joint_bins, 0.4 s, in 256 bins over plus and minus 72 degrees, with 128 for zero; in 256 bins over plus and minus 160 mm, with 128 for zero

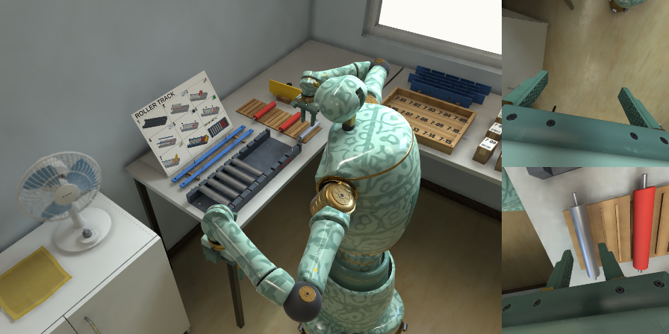R joints 109 99 -101 132 -128 106 -71, 334 -422 880, -1 -1 -100, 94 -33 0, 40. L joints 127 95 -100 123 -130 128 -121, 362 443 968, 1 -1 -100, -97 25 -1, 110. Torso joints 235. Base. Camera 5 1026 1998, 29 -67 -69, -93 -35 -5

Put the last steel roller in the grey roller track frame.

123 127 122 127 126 117 136 93 128 128 128 128 128 128 128 255 128 128 128 128
